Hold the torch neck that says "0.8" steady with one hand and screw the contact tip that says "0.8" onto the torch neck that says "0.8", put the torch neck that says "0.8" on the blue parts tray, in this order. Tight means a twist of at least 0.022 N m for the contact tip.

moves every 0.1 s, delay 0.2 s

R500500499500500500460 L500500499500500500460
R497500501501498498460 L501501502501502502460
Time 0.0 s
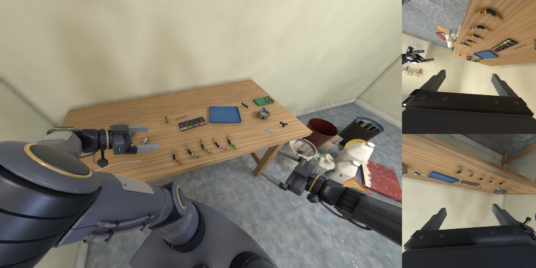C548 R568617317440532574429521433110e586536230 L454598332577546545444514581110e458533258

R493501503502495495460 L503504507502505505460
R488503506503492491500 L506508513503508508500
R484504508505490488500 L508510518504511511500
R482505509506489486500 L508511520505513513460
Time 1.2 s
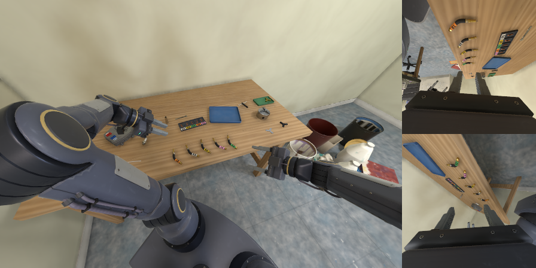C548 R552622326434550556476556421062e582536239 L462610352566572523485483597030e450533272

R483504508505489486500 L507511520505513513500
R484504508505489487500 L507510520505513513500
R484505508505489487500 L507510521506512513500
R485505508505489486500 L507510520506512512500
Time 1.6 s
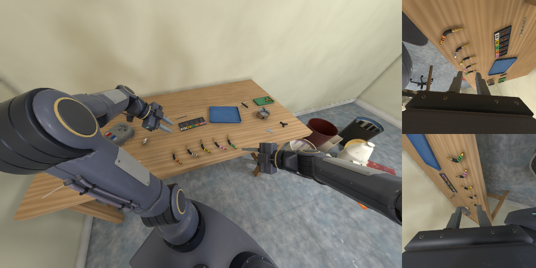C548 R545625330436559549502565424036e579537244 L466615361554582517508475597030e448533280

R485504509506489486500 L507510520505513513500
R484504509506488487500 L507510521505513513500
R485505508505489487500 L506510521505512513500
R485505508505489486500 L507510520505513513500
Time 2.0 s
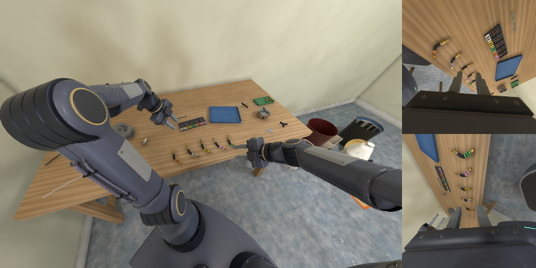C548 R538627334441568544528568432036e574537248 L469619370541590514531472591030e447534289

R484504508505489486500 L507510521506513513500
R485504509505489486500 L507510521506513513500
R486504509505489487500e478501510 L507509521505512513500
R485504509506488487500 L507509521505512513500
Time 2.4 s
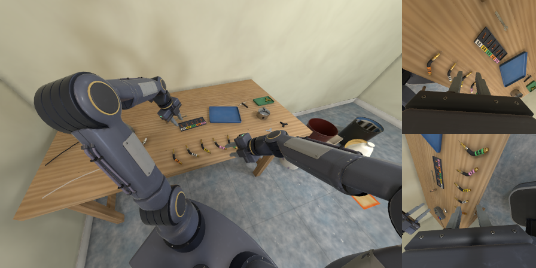C549 R531630338449576539552564443036e567537253 L471624380525596515553473580030e448536299

R485504509506488487500 L506509521505513513500
R486504508505489486500 L507509521506513513500
R486504509505489486500 L507509522506513513500
R485504509505489487500 L507508521505512512500
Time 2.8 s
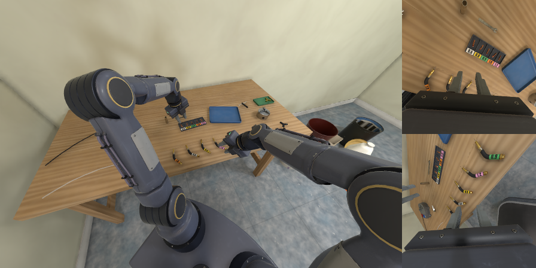C549 R525632343458583537573555460036e558538257 L474629390509598519572481566030e451538308

R485504510506489487500 L507509522505513513500
R485503509506489486500 L507511522505512513500
R486503509505489486500 L506512522505512512500
R486503510505489487500 L503518521504510509500
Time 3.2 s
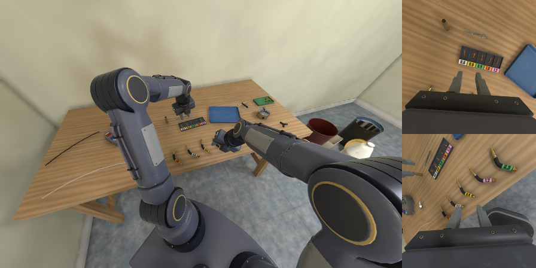C549 R518634347469587538588542477036e548540260 L477633400495597525586491550030e456542317

R485504510506488487500 L500527518503506506500
R486504510506488486500 L498527512502503503500
R485504510505488486500 L498520508
R485505511505489487500 L498510503
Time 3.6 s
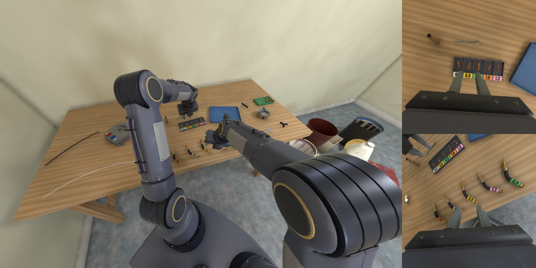C549 R512636352480589541597524496036e538542262 L478643408487594531592500539030e461546326

R486507512505490488500 L499503500
R488514513505492490500
R493523515503495494500
R496524514
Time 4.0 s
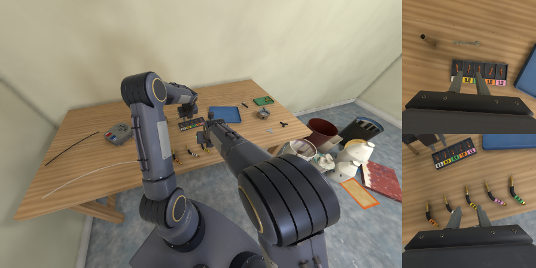C549 R506639358490589544599504513036e527547264 L478647410487594531592500538030e463549330

R498519510 L501499499
R499509504501500500500
hold
R500500499
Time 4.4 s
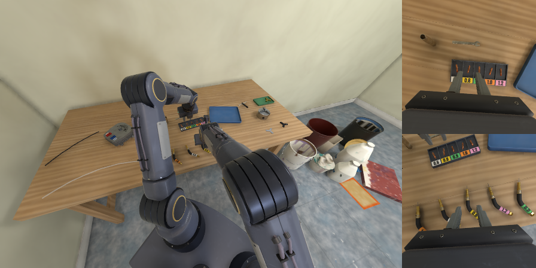C549 R504648363492589546599500516036e523554270 L478647410487594531592500538030e463549330

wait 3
R500498498
R500498497 L500498498
hold
L501498498
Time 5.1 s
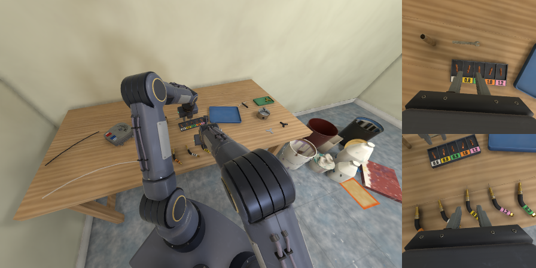C549 R504649363492588546599500516036e523555271 L478647410487594531592500538030e463549330

R501499499
hold
L500500499500500500479
R499502500 L499504502
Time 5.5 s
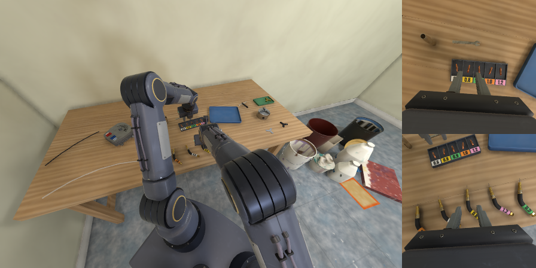C549 R504648363492588546599500516036e523554271 L478647410487594531592500538030e463549330

R499506501 L497510505
R498512503500501500500 L496518508
R497514505 L496522509
R497512504500501500500 L498518506
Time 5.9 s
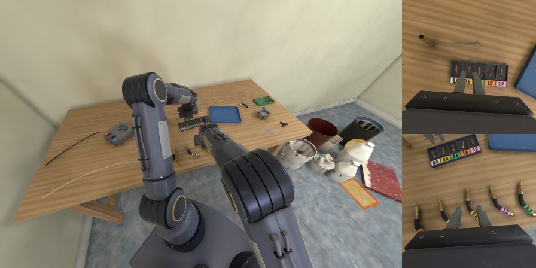C549 R504650363492589546599500516036e522555272 L477649411487594531592500538009e463550332

R499507502 L499512501
R500503500
L500501498
hold
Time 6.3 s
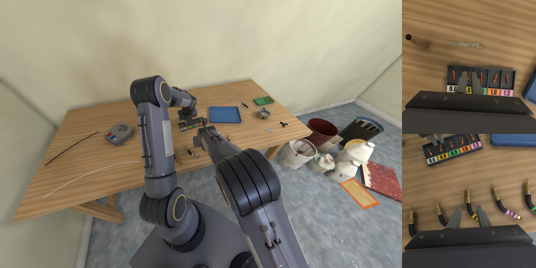C549 R503655365493589546599500515036e520559274 L476657414487594531592500538009e464555336

hold
R500502500501500500500 L500501499500501501500
R499506502 L500503499
R499510504 L500504499
R499512505 L500504499
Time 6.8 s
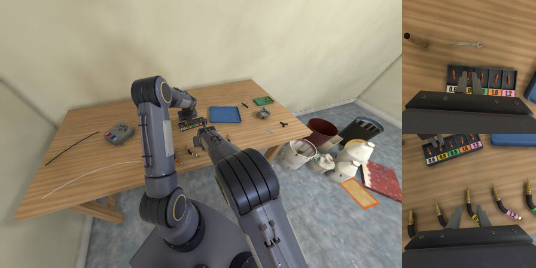C549 R502656366493588546599500515036e520560275 L476658414487594531593501538009e465555337

R500510504 L500504499
R500506503 L500503499e497503502
R500503501
hold
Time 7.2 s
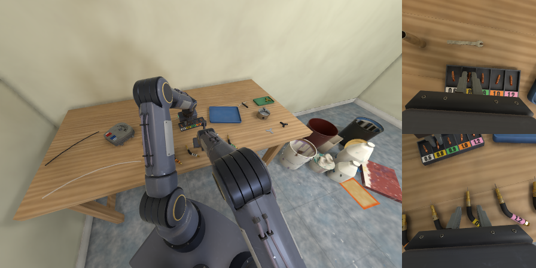C549 R502660368493588546599500515036e519563278 L476661414486594531593501538009e465556338

hold
R500499498500500500464 L500499499501501500491
hold
L500499499500500500500
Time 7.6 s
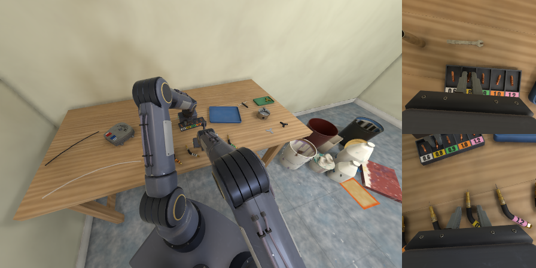C549 R502661369493588546599500515036e519564278 L476661414487594531593501538009e464556338

hold
hold
hold
R500498499 L500498499
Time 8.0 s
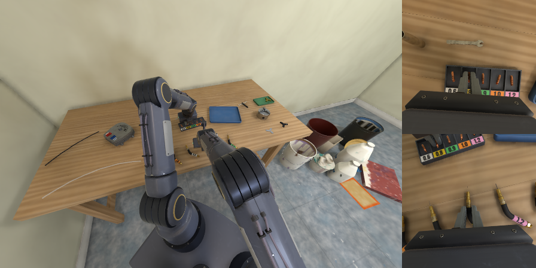C549 R502661369493588546599500515013e519564278 L476661414487594532593501537005e464556338

R500493499 L500493498
R500485499 L501485499
R500473499 L501475499
R502462498501500501500e504484488 L502466498
R509457495501497503500e518477487 L506458494502499500500
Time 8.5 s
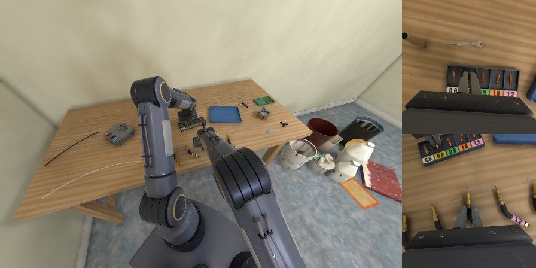C549 R502659368493588546599500515012e520563277 L476658414487594532593501537005e464555336

R517458492501494506500e536472489 L512454490504499499500
R526465488502491510500 L523459482507499498500
R531474485503489513500 L533467475510498497500
R534480484503489513500 L538473471512498497500
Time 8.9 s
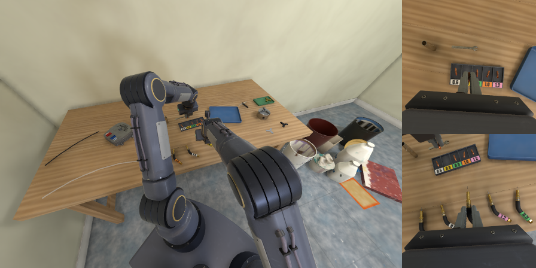C549 R504644367489588547598503518012e528553272 L478644413487593534593500538005e462548328

R534480484503488513500 L538473471512498497500
R533481484502488513500 L537473470512498497500
R534480483503488514500 L539472470512497497500
R533481482503488514500 L538473470512497497500
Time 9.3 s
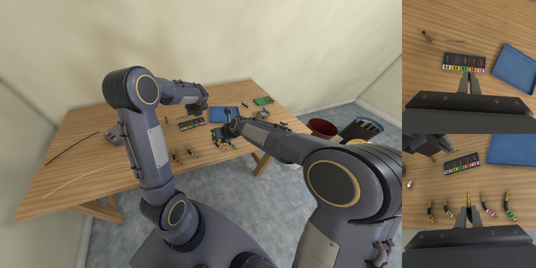C549 R519632361463581547591521535012e558545269 L493629401490587549591489539005e462539315

R534481483503488513500 L538473470512498497500
R534481483502488513500e542511487 L537473471512498497500
R534480483503488513500e536512488 L537473471511498497500
R534480483503488514500e533514489 L538472470512497497500
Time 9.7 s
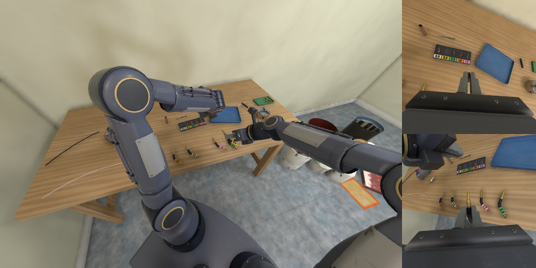C549 R533624354441569541578536551012e585547262 L510617389491577564589477539005e462535306

R534481483503488514500 L538473470512497497500
R533481482502488513500 L537473470512498497500
R535480482502488513500 L538472469512498497500
R534481482503488513500 L536473470512498497500e524500501
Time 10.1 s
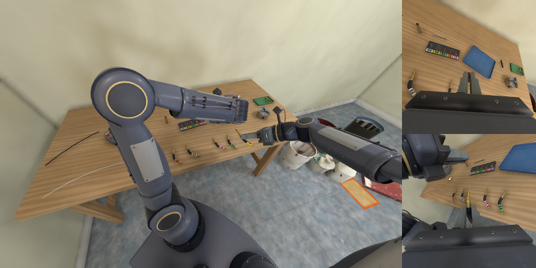C548 R548616347422554532559547565012e599552257 L526606376492565576586467538005e466534304

R535481482503488514500 L537472470512498497500
R533481483502489513500 L537472471512498497500
R530483484502489511500 L536473471512498497500
R522487488502492509500 L532479473510498497500
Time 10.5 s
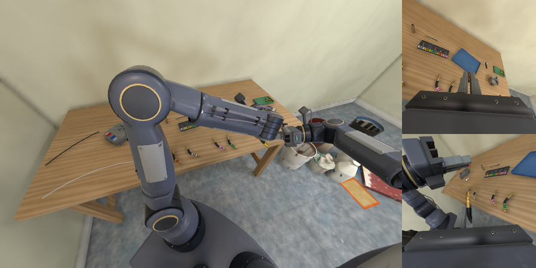C548 R562608341410538520539553575012e609560255 L540595365492552585584457534005e475534303

R513492493501495506500 L528486475508498498500
R505496496500497503500 L522498479505499499500
L517508483503500499500
L512511488
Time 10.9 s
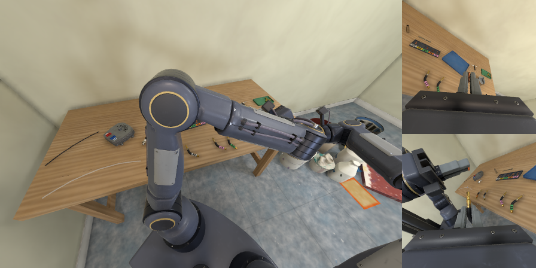C548 R574602335403523508520555581012e614566256 L557585352491538592581449529005e488535300

R498499500 L509510491
L504505495
hold
hold
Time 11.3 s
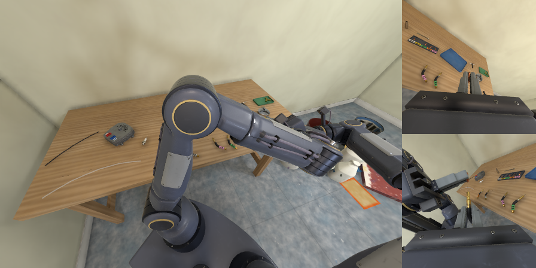C548 R574601334403522507518556581012e614567257 L563589346491535593580447527005e497537298

hold
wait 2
R498500500 L497500500
hold
L498500500
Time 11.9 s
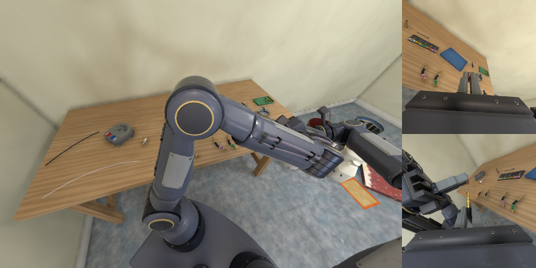C548 R574601335403522507518556581012e614567257 L563589346492535593580447527005e497537298

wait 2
L498499499
L497500498499501501500
hold
L499499499500500500500
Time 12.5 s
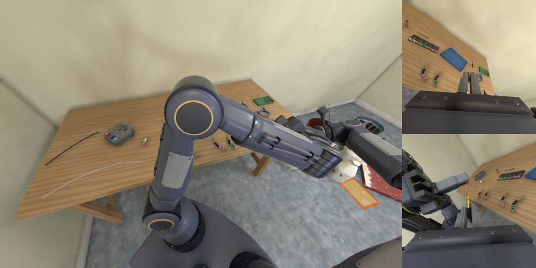C548 R574602335403522507518556581012e614567257 L563589346491535593580447527005e497537298

hold
hold
L499500499
hold
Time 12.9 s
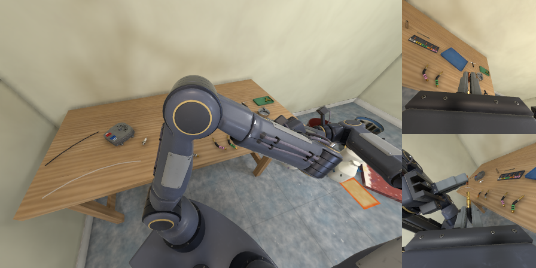C548 R574602335403522507518556581012e614567257 L563589345492536593581448527005e496536298

L500500498
L501501498
L501501498
L500501498
L500501497
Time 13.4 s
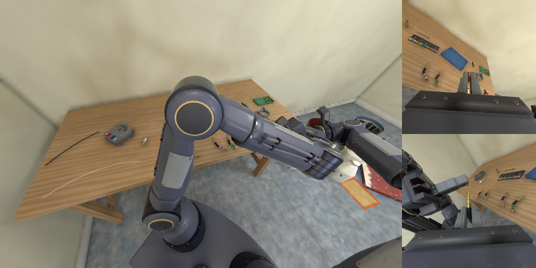C548 R574601335403522507518556581012e614567257 L563590345492536593581448527005e497537298

L501502497
R498499500 L502502497
L502502497
L501502497
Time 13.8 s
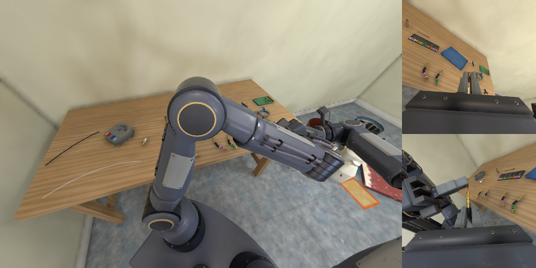C548 R574601335403522507518556581012e614567257 L564591344492536593581448527005e498537298

L501502496
L501502497
L501502497
hold
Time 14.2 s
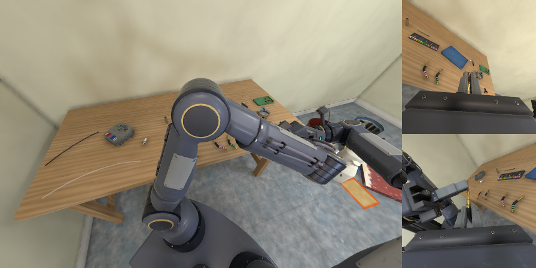C548 R574601335403522507518556581012e614567257 L565592343492536593581448527005e500537298

L500500499
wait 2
L499500499500501499515
hold
L499500499500500500500
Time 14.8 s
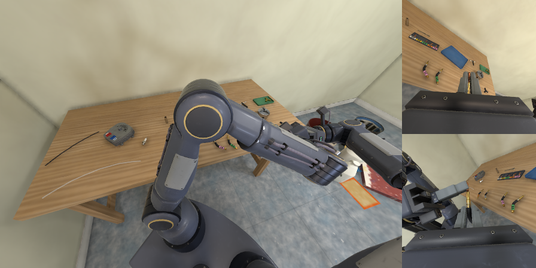C548 R574602335403522507518556581012e614567257 L566592343492536593581448527005e500538297

hold
hold
hold
L498499500499500499500
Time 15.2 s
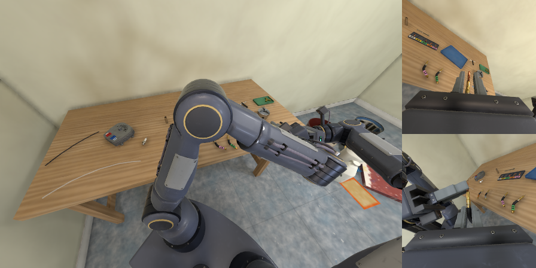C548 R574601335403522507518556581012e614567257 L566593342492536593581448527020e500538297

L499499500495503498500
L499499500491506497500
L499499500487509496500
L499500500485510495500
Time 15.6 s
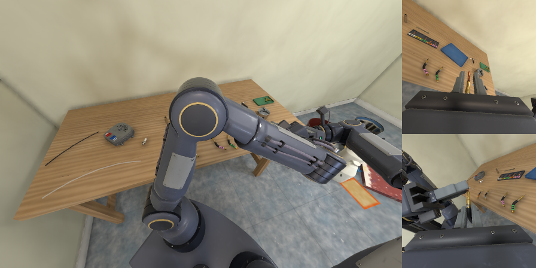C548 R574601335403522507518556581012e614567257 L566593343495540591581448527020e499537298

L499500500484510495500
L499500500485510495500
L499500500485510494500
L499500500484510495500
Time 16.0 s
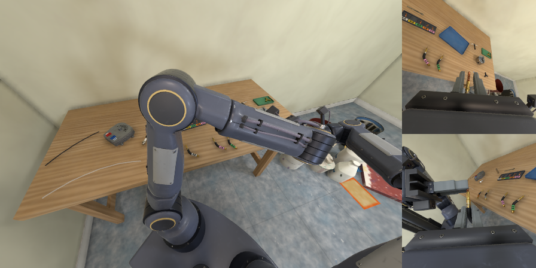C548 R574601335403522507518556581012e614567257 L566593343511559580581448527020e487535301

L499500499484510495500
L500501499485510495500
L500501499485510495500
L499500500484510495500
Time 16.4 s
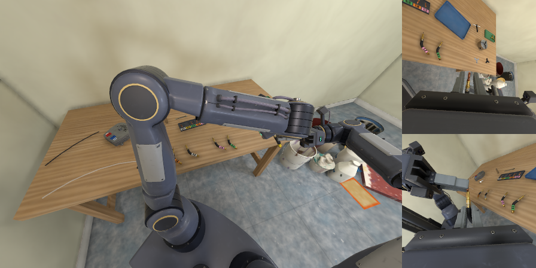C548 R574601335403522507518556581012e614567257 L566593343527574562581448527020e475534303

L499499499484510495500
L500500499485510495500
L500500499485509495500
L500500499485509495500
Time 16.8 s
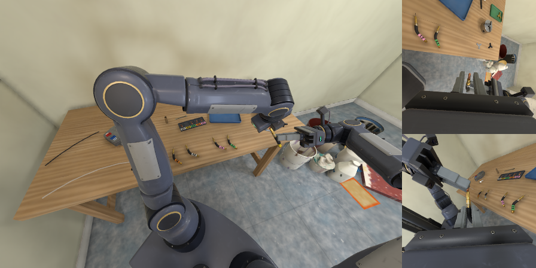C548 R574601335403522507518556581012e614567257 L566593343540583538581448526020e467535305

L500500498484510494500
L500500498484510494500
L500500499485510495500
L500500498485511495500
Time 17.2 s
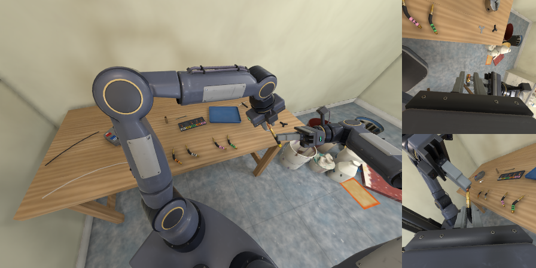C548 R574601335403522507518556581012e614567257 L567594342551585512581448527020e463536308

L500499498485510495500
L499500498485510495500
L499500498484510495500
L500500498484510495500
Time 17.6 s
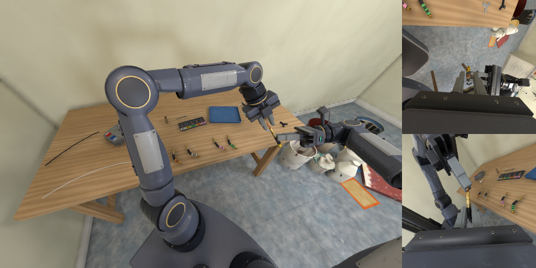C549 R574601335403522507518556581012e614567257 L567594342557581486581448527020e463539314

L500500498485510495500e505517527
L499500498485510495500
L499499499486509496500
L500499498486505498500
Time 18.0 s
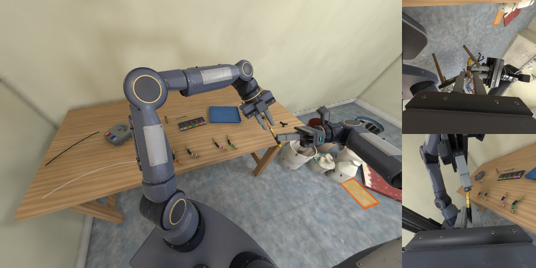C549 R574601335403522507519556581012e614567257 L567594342558570459581448526020e465544324

L500499498482492508500
L499499498477479519500
L499499498474472525500
L500500499473471527500
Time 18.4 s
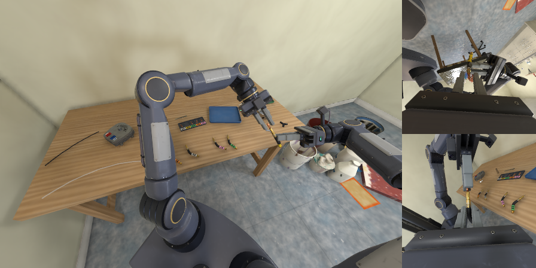C549 R574601335403522507518556581012e614567256 L567594341557561445582461542020e468550331

L500500499473471527500
L500500499473471526500
L499499499473471526500
L499499499473471527500
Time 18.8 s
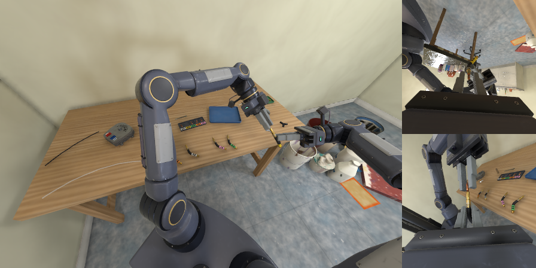C549 R574601335403522507518556581012e614567257 L567594341557561444560516578020e470547329

L499499499473471526500
L499499499473471526500
L499500499473471526500
L500499499474472525500
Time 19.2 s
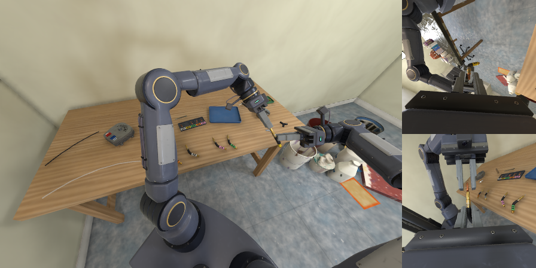C549 R574601335403522507518556581012e614567257 L567594341557560444509563577020e472545326

L500499499484483516500
hold
hold
hold
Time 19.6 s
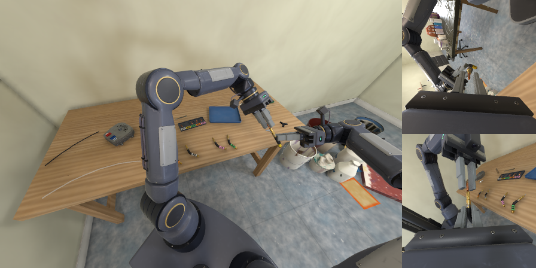C549 R574601335403522507518556581012e614567257 L567594341557560444467579551020e474544324

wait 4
L500500498500500500480
hold
hold
L499499499
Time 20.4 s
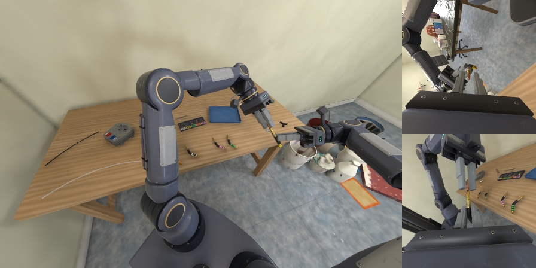C549 R574601335403522507518556581012e614567257 L567594341557560444467579551020e475544324

hold
hold
L499499499507507493500
L499499499520521481500
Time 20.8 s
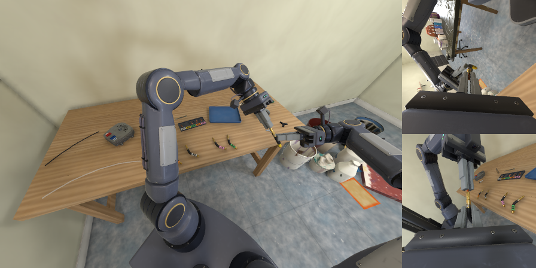C549 R574601335403522507518556581012e614567257 L567594341557560444467579551005e475544324

L499499499528530473500e494506509
L499499500530533470500
L499499500531534469500
L499499499531533469500
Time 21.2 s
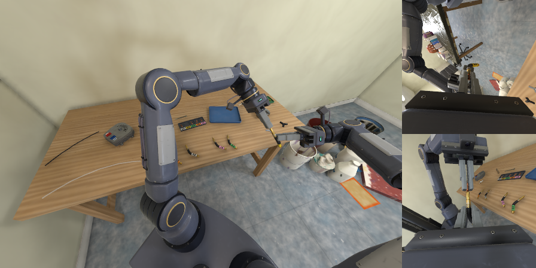C549 R574601335403522507518556581012e614567257 L567594341557561444509562578005e473545325

L499499499531533469500
L499499499532534469500
L499499500531533470500
L499499500532534469500
